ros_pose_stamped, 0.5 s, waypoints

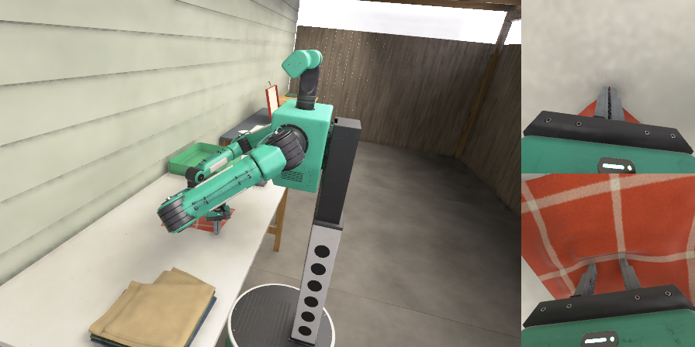R 526 -21 13, 0 0 -100, -100 -5 0, 41. L 357 94 22, 0 -1 -100, 82 58 -1, 2. Base. Camera -64 1203 845, 20 -89 -40, -96 -26 10
right_pose: {position: {x: 0.5257, y: -0.0210, z: 0.0133}, orientation: {x: 0.724, y: -0.690, z: 0.000, w: 0.001}}
right_gripper: {position: 0.0407}
left_pose: {position: {x: 0.3567, y: 0.0944, z: 0.0220}, orientation: {x: 0.460, y: 0.888, z: -0.005, w: 0.001}}
left_gripper: {position: 0.0023}
base: {forward: 0.0000, left: 0.0000, turn_left: 0.000}

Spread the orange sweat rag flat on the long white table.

right_pose: {position: {x: 0.5258, y: -0.0218, z: 0.0114}, orientation: {x: 0.724, y: -0.690, z: 0.000, w: 0.002}}
right_gripper: {position: 0.0377}
left_pose: {position: {x: 0.3562, y: 0.0948, z: 0.0189}, orientation: {x: 0.460, y: 0.888, z: -0.005, w: 0.000}}
left_gripper: {position: 0.0353}
base: {forward: 0.0000, left: -0.0002, turn_left: 0.000}
